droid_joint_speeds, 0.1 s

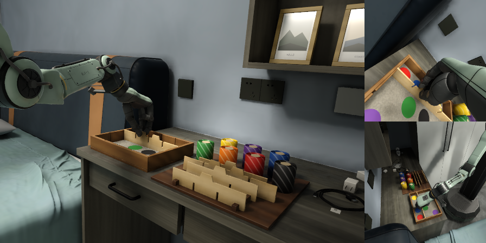R joints -2 32 69 -29 -68 22, 782 -66 63, -3 -27 -96, 93 -36 8, 0, tips 19 46 148, 31 65 150, 8 66 150, -14 51 67. Torso joints 626. Camera -85 -465 311, 94 27 -21, 29 -96 6

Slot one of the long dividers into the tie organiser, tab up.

[0.00, 0.01, -0.04, -0.01, 0.02, 0.02, 0.99, 0.000, -0.016, 0.000, -0.001, 0.010, 0.000, -0.001, 0.010, 0.000, 0.000, 0.000, 0.000, 0.000]
